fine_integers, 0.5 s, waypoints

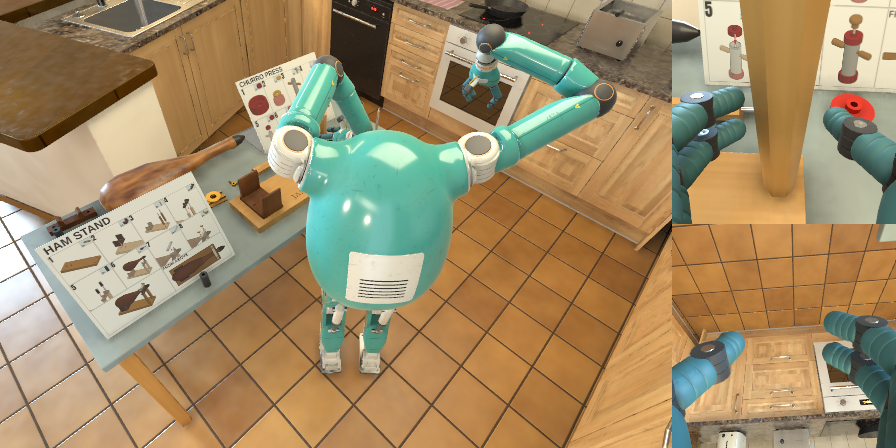R 353 -342 1178, 30 -28 -91, 72 70 2, 52, tips 0 -35 145, 12 34 146, -12 34 146. L 514 153 922, 65 67 -34, 71 -70 -2, 51, tips 0 35 146, 12 -33 147, -12 -33 146. Base. Camera -724 159 1788, 66 -4 -75, -1 -100 5
35350,-34249,117828,10685,25199,-1994,5153,0,-3497,14533,1152,3365,14634,-1151,3366,14634,51350,15262,92204,-20868,-8592,-14448,5141,0,3504,14553,1151,-3347,14653,-1152,-3347,14643,0,0,0

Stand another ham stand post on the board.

35363,-34252,117818,10684,25200,-2000,5111,0,-3526,14538,1151,3355,14642,-1151,3356,14642,46003,12080,97201,-21874,-7609,-13672,5147,0,3498,14587,1151,-3371,14650,-1152,-3369,14639,-10,7,1
